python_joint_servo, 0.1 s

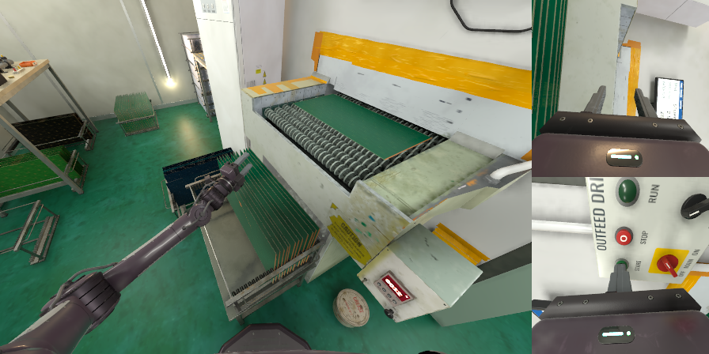R joints 107 93 -58 82 -38 -43 -21, 448 -779 1347, 61 -79 5, -9 -13 -99, 0. L joints 32 30 -52 80 12 10 -42, 698 53 863, 82 -56 13, -7 13 99, 52. Torso joints 606. Base. Head -2 44. Camera 136 -5 1320, 71 -2 -70, -3 -100 0
right.servo_j([1.866, 1.632, -1.005, 1.430, -0.669, -0.742, -0.368])
right.gripper.move(0.000)
left.servo_j([0.564, 0.521, -0.904, 1.398, 0.205, 0.169, -0.731])
left.gripper.move(0.052)
torso.move(0.606)
base.move(0.000, 0.000, 0.000)
head.move(-0.030, 0.771)

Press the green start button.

right.servo_j([1.867, 1.632, -1.004, 1.431, -0.670, -0.743, -0.368])
left.servo_j([0.649, 0.431, -0.934, 1.318, 0.158, 0.086, -0.766])
